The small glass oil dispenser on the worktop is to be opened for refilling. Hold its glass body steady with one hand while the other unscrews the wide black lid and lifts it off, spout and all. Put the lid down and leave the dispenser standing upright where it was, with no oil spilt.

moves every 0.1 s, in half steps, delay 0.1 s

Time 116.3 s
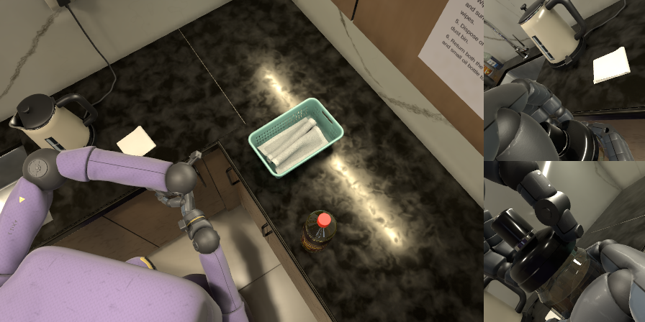C567 R423748332406505533533500594017t516518604i526551605m507551605e478774229 L430734329500600500596500471046t517493606i526431607m507431607e380678320

L499496497500456500500e548414441
R501496498 L498494499500456500500e549434439
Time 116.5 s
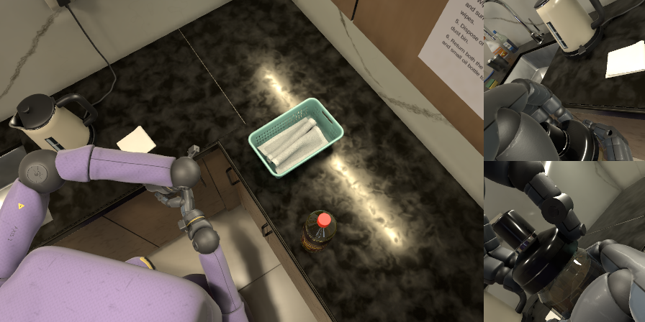C567 R423748332406505534534500594017t516518604i526551605m507551605e478774229 L430734329499600500600501492046t517493606i526431607m507431607e386666313

L498490499501470498500e530466463
Rt502520496i500485493 L498490499
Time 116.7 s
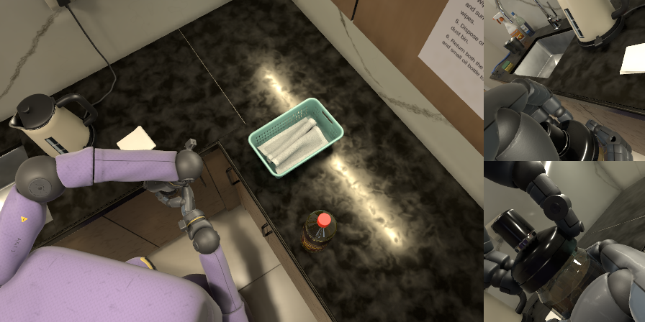C567 R423748332406505534534500594017t516518604i526551605m507551605e478774229 L430734329500600500600500505046t517493606i526431607m507431607e390661308

L497490498
L497488498
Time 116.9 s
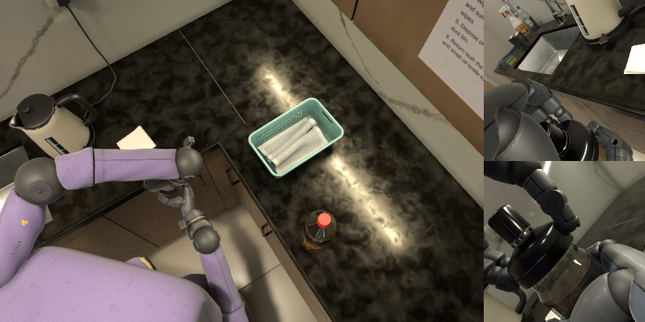C567 R423748332406505534534500594017t516518604i526551605m507551605e478774229 L430733329500600500600500506046t517493606i526431607m507431607e390661308

hold
hold
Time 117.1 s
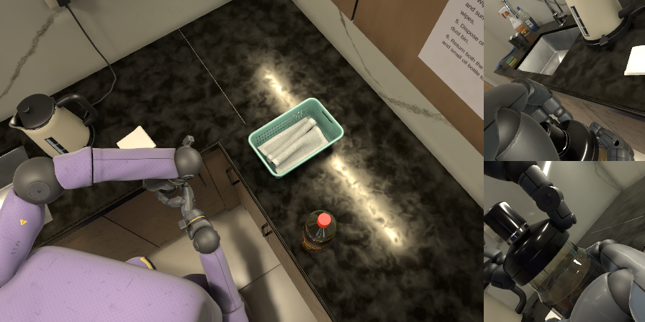C567 R423748332406505534534500594017t516519604i526551605m507551605e478774229 L430732329500600500600500505046t517493606i526431607m507431607e390661308

hold
L498494499
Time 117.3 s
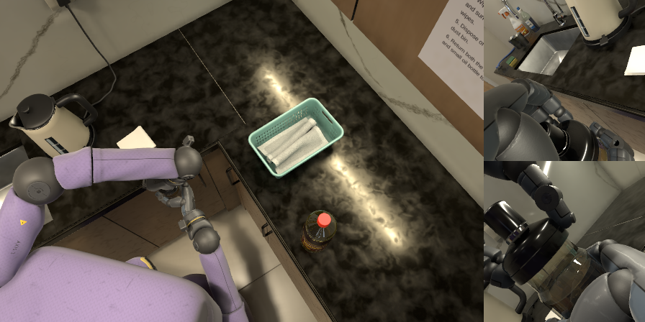C567 R423748332406505534534500594017t516519604i526551605m507551605e478774229 L430732329500600500600500505046t517493606i526431607m507431607e390661308

R499498497 L498490499
R505498493e522496503 L498484499
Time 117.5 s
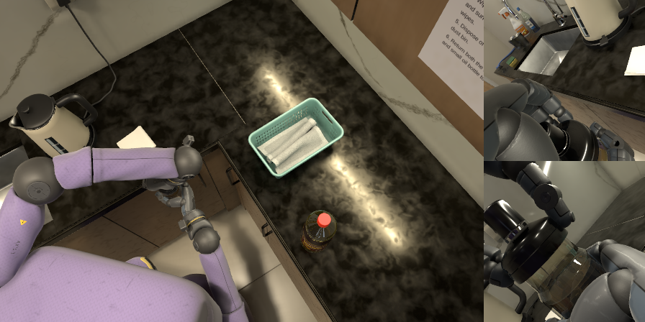C567 R423748332406505534534500594017t516519604i526551605m507551605e478774229 L430731329500600500600500505046t517493606i526431607m507431607e389660308

R513496487501496498500e542494502 L497480501e494504505
R533492477501490498500e569490499 L499480509500504500500e492508512
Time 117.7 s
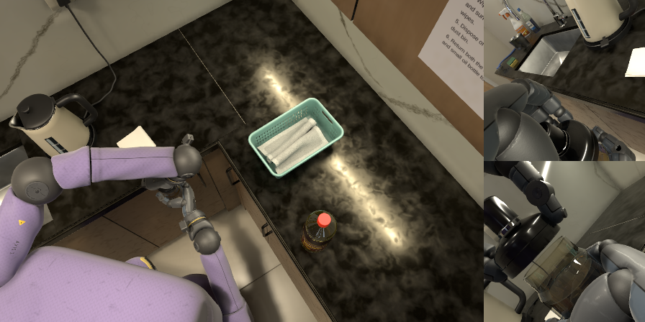C567 R424748331406505533533500595017t516519604i526551605m507551605e483773229 L430729330500600500600500505046t517493606i526431607m507431607e389660308

R550490466500488500500e595482492 L496484519500510500500e495512511
R567484456500484500500e627464488 L498490528500514500500e493516514
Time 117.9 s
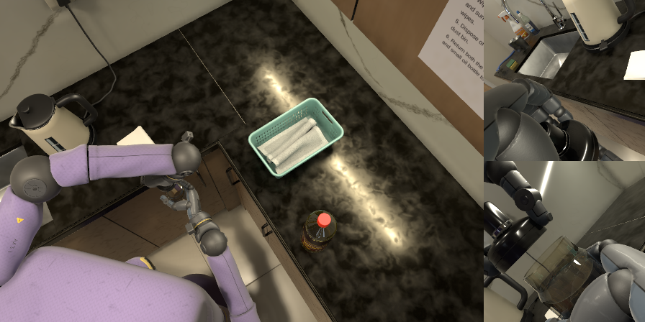C567 R428747328404505529529500596017t516519604i526551605m507551605e487773229 L430728331500600500600500503046t517493606i526431607m507431607e388660308

R577482448501480498500e641444482 L496494534502516501500e493524517
R572484452501482498500 L495496535502516501500e491522516
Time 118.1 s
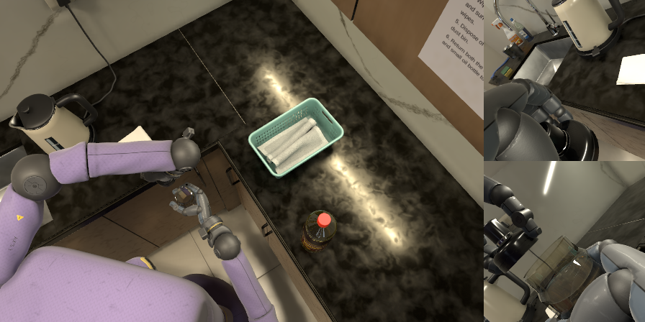C567 R436746323403505523523500597017t516519604i526551605m507551605e500769227 L430727335500600500600500497046t517493606i526431607m507431607e387662310

R555486458501486498500 L496498531500514500500e495520514
R548486462500488500500e589430486 L495500528500512500500e497520512
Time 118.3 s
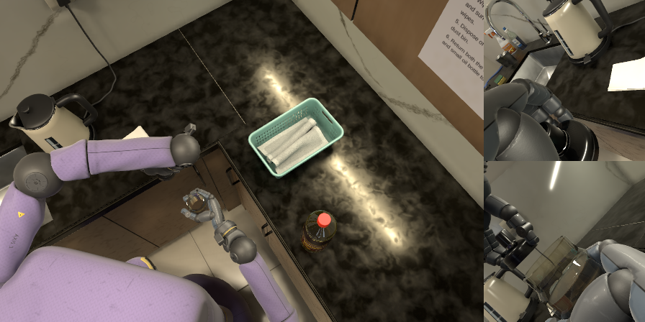C567 R444745318402505517517500599017t516519604i526551605m507551605e515762224 L430727339500600500600500491046t517493606i526431607m507431607e386664312

R550488462500490500500e564446471 L495498528500512500500e497520512
R561488457498492499500e529472447 L495500533500516500500e497522512
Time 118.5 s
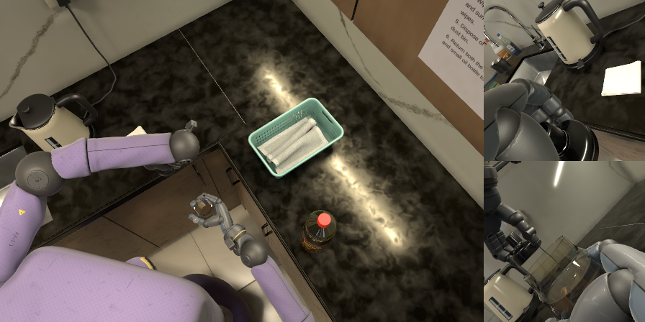C567 R451744313401506512512500599017t516519604i526551605m507551605e528751220 L429727343500600500599500485046t517493606i526431607m507431607e385667314

R568486447500492500500 L494498537502518501500e497522512
R573486439502492501500 L495500540501518498500e495524514
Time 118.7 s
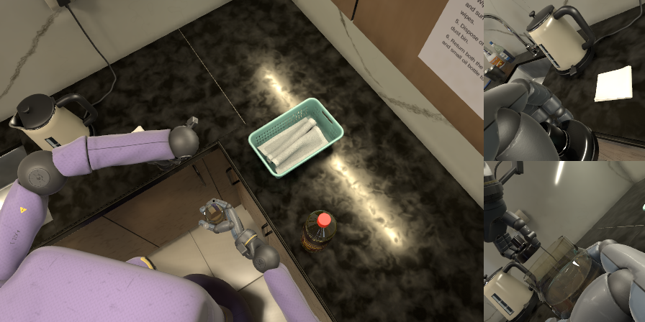C567 R457743309401506511511500599017t516519604i526551605m507551605e529750216 L429728346499600500598501480046t517493606i526431607m507431607e385668314

R580486433t503520497i500485494m500496500 L495504543501520498500e497528515
R585486432500496500500 L495510543500522500500e493532514
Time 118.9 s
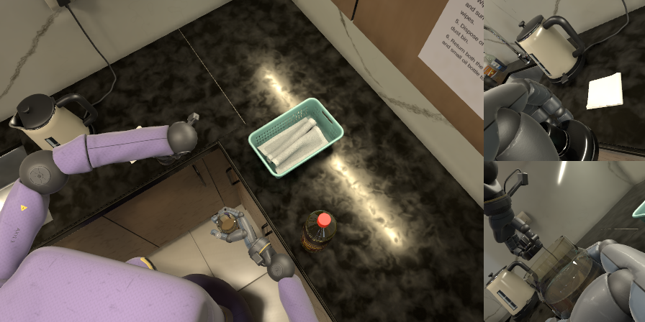C567 R468742300401506508508500600017t517518604i526551605m507551605e529747202 L429728353500600500596500471046t517493606i526431607m507431607e384672317

R586488431500496500500e483484423 L495516540500522500500e495534514
R585490429 L495524535502522501500e494534513
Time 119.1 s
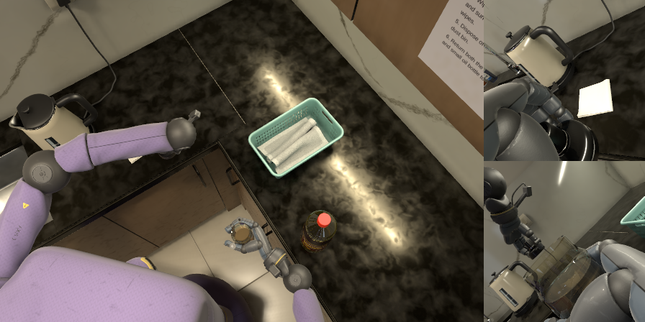C567 R478740293400506507507500600018t517518605i526551605m507551605e528745193 L429730357500600500593500463046t517493606i526431607m507431607e383675318

R584490427 L494532530502522501500e491536513
R584492427500502500500 L496538527500522500500e489538512
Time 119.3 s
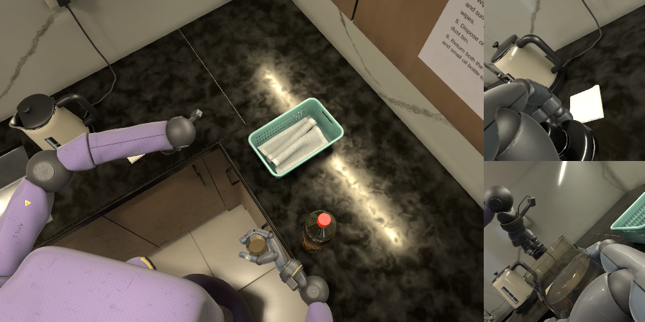C567 R488739286400506507507499600018t517517605i526551605m507551605e525742185 L429734361499600500589501455046t517493606i526431607m507431607e382679320

R584494427500506500500 L496540527501522498500e490542515
R586494431497512501500 L496538527501520498500e488540511
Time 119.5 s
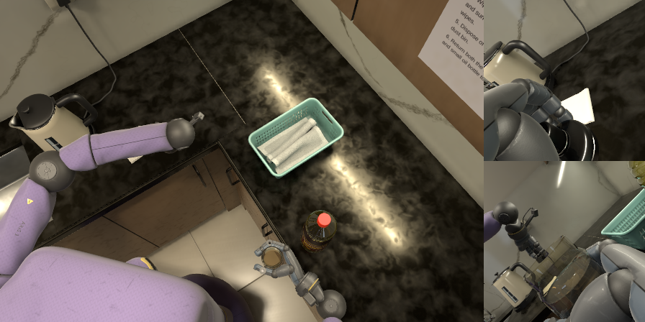C567 R497739278401506509509499600018t517517605i526551605m507551605e521740178 L429739364500600500585501448046t517493606i526431607m507431607e380683321

R587496436497518501500 L495538525500520500500e492540509
R594498451500520500500 L495538525500522500500e492540509
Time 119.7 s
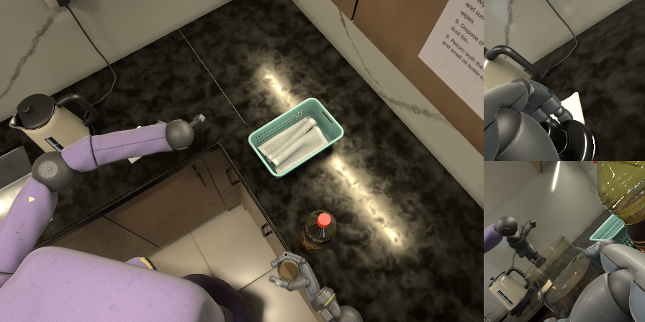C567 R507739272401506516516500599018t517518605i526551605m507551605e517739173 L428743367500600500581500441046t517493606i526431607m507431607e379688322

R600500467500522500500 L495540528500522500500e491540506
R602500485500526500500 L495540528500522500500e494540505
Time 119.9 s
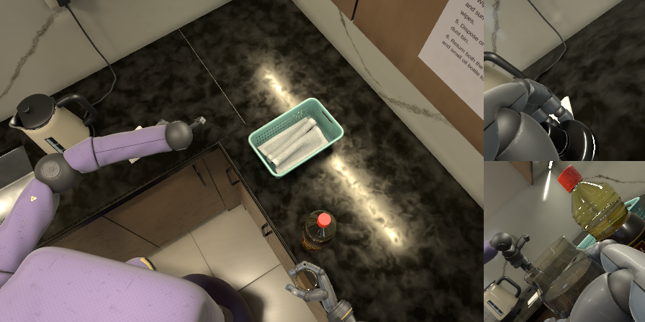C567 R515739269403506522522499598018t517517605i526551605m507551605e517739172 L428747370500600500577500436046t517493606i526431607m507431607e378690323

R601500501499528502500 L496540527500522500500e492540504
R597496521499530502500 L496538527503520499500e493540503
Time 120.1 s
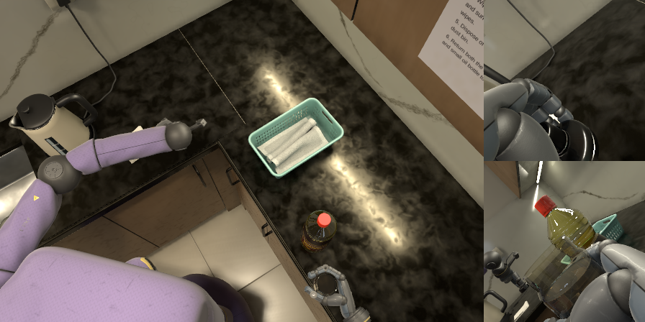C567 R527739268405506532532499595018t517517605i526551605m507551605e517739172 L428752373500600500571500430046t517493606i526431607m507431607e377694324

R592496539500530500500 L496538527503520499500
R582498554500530500500 L495538525500522500500
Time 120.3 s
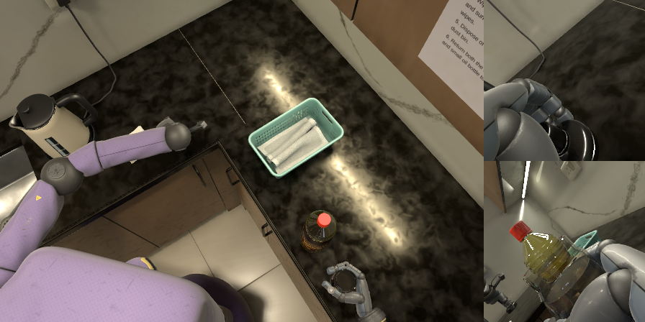C567 R541739274411505545545500589018t517517605i526551605m507551605e521739177 L428757377500600501564501423046t517493606i526431607m507431607e376700324

R574498565500530500500 L496536524500520500500
R563496577498530499500t501521496m500495499 L496536519500516500500
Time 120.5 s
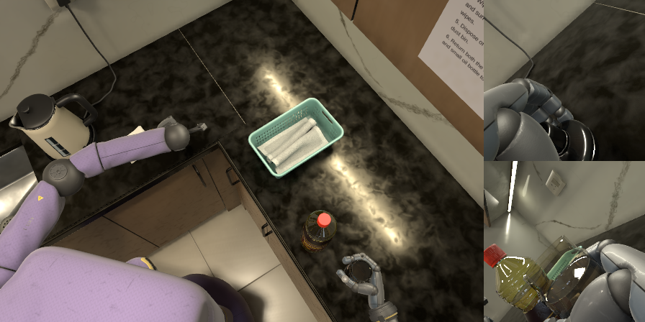C567 R549739281416505554554500584018t517517605i526551605m507551605e524740182 L428762380500600500558500418046t517493606i526431607m507431607e376702324

R557498587498530499500e536498554 L497534515501514498500
R550498590500528500500e535498558 L497530508501510498500
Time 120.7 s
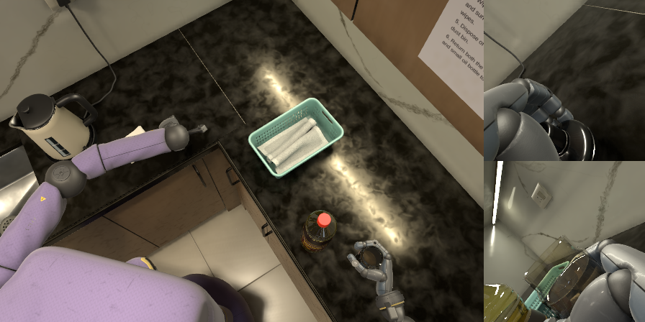C567 R555739288421505561561500579018t517518605i526551605m507551605e526740185 L428765381500600500554500416046t517493606i526431607m507431607e376704324

R548498593500526500500e535498565 L495524504
R545500597498524499500e532498573 L497520501e509524494
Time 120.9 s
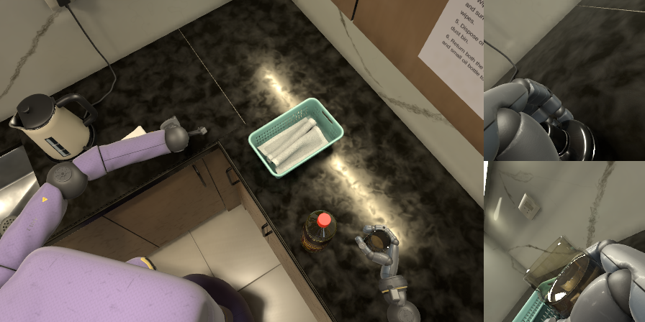C567 R561739299427505569569500573018t517518605i526551605m507551605e530740191 L428768383500600501552500414046t517493606i526431607m507431607e376706324

R543500597498522499500e530498581 L497516498e507524493
R543504597500522500500e522498588 L498510496500500500500e507520493
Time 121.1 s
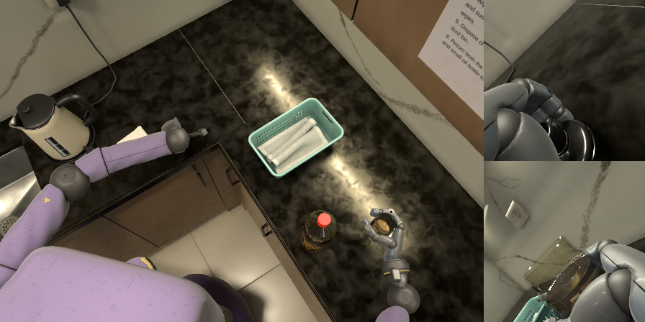C567 R566740310433505574575500567018t517518605i526551605m507551605e534740199 L428771383500600501552500414046t517493606i526431607m507431607e376708323

R542508594500520500500 L497506498e506516495
R541520589498520499500 L497504498e506512495
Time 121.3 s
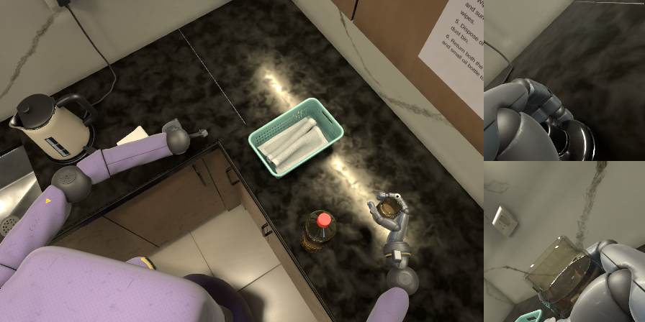C567 R573741323441505580580500559018t517518605i526551605m507551605e537740213 L428772383500600501552501414046t517493606i526431607m507431607e376711323

R538534586498520499500 Le505510496
R534548581498518499500 L495502497
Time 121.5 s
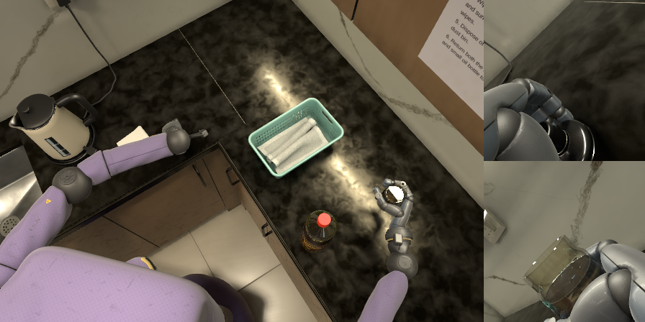C567 R577743330445505584584499555018t517518605i526551605m507551605e537741219 L428772383500600501552500414046t517493606i526431607m507431607e376711323

R530556574498516499500
R520556562500514500500
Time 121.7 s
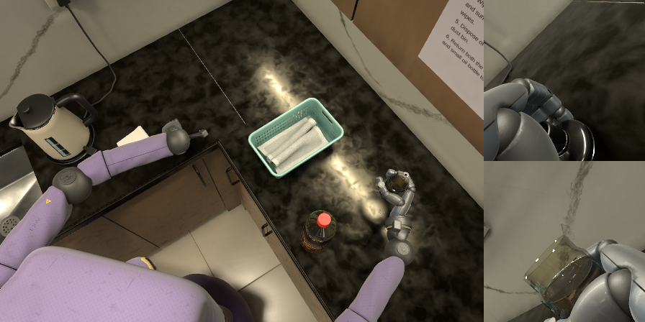C567 R582749339451505587587499549018t517518605i526551605m507551605e535743230 L428772383500600501552500414046t517493606i526431607m507431607e376712323

R511554548499510502500
R503542531497506501500
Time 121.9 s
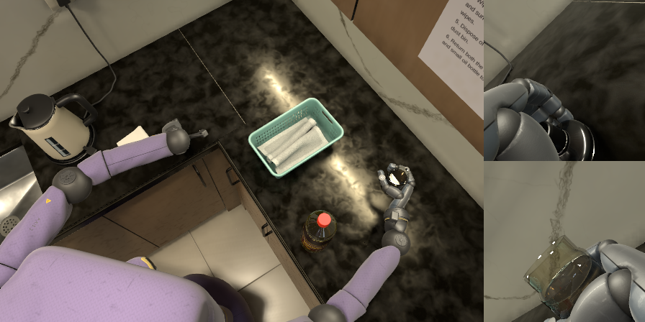C567 R585757346456505590590500544018t517518605i526551605m507551605e530742247 L428772383500600500552500414046t517493606i526431607m507431607e376711323

R499528516
R497516505
